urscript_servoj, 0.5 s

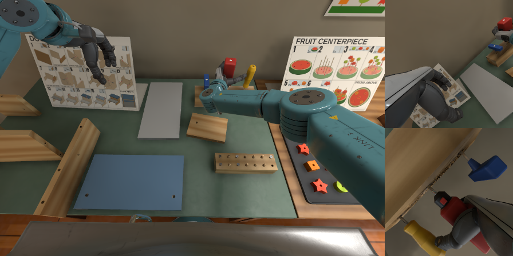R joints 77 4 -110 51 -10 -79 29, 697 -181 960, 47 -88 1, 88 47 0, 58, tips 15 10 124, 21 83 125, 4 83 125. L joints 69 47 -40 120 54 -103 50, 496 239 1103, 1 0 -100, -100 0 -1, 59, tips 15 -10 124, 21 -84 125, 4 -83 125. Torso joints 324. Base. Camera 133 1 1367, 56 1 -83, 2 -100 0
servoj([1.3370, 0.0632, -1.9267, 0.8983, -0.1694, -1.3767, 0.5109]) # right
rq_move(101) # right
set_thumb([0.015, 0.010, 0.124]) # right
set_index([0.021, 0.083, 0.125]) # right
set_middle([0.004, 0.083, 0.125]) # right
servoj([1.2129, 0.8273, -0.7024, 2.1010, 0.9362, -1.8011, 0.8753]) # left
rq_move(99) # left
set_thumb([0.015, -0.010, 0.124]) # left
set_index([0.021, -0.084, 0.125]) # left
set_middle([0.004, -0.083, 0.125]) # left
set_torso([0.324])
set_base([0.000, 0.000, 0.0000])

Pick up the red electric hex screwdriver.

servoj([1.3148, 0.0551, -1.9308, 0.8498, -0.1847, -1.3441, 0.5330]) # right
rq_move(112) # right
set_thumb([0.015, 0.015, 0.124]) # right
set_index([0.021, 0.078, 0.125]) # right
set_middle([0.004, 0.079, 0.125]) # right
